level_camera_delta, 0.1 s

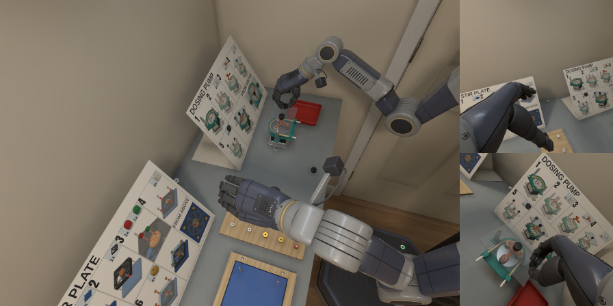R 137 704 716, 1 100 0, -99 1 10, 11, tips 16 34 124, 23 61 125, 6 60 125, -10 41 58, -21 40 52. L 1 527 282, -10 83 55, 92 29 -27, 96, tips 15 12 123, 21 -106 124, 4 -106 125, -13 -107 122, -28 -104 102. Base. Camera 1635, -8 81 59, 100 9 0

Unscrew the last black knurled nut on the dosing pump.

R500500501499444500489t501518494i499490497m500493497r500501499l500501499 L500500500500500500500 B500500500
